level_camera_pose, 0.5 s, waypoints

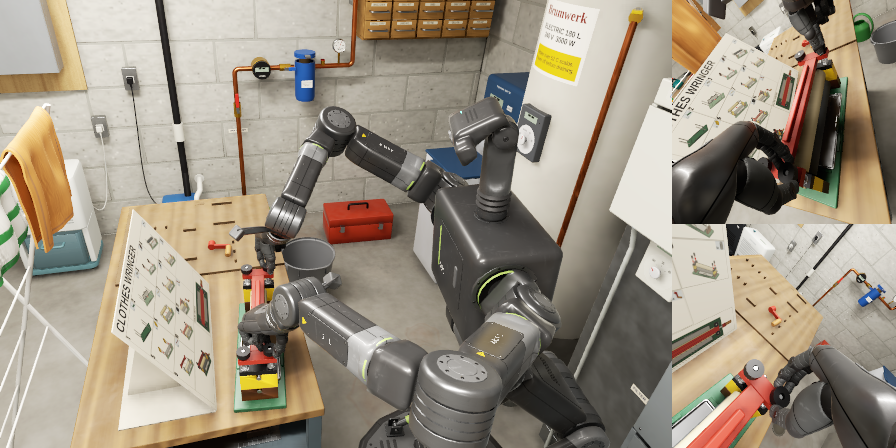R -144 727 946, 0 100 0, -41 0 91, 19, tips 15 29 124, 24 63 125, 7 63 126, -10 43 56, -22 42 51. L -108 727 679, 0 100 0, 74 -1 -67, 19, tips 16 -30 124, 23 -63 125, 6 -64 125, -10 -43 56, -22 -42 51. Base. Camera 881, 2 54 84, 100 -3 0
R464682486500600500459500591019t500500500i500500500m500500500r500500500l500500500 L473682420500600500574499433019t500500500i500500500m500500500r500500500l500500500 B500500500

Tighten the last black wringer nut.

R464682486500600500531500595021t500498500i500501500m500501500l501499500 L473682419500600500510500400022t500502500i500499500m500499500l501501501
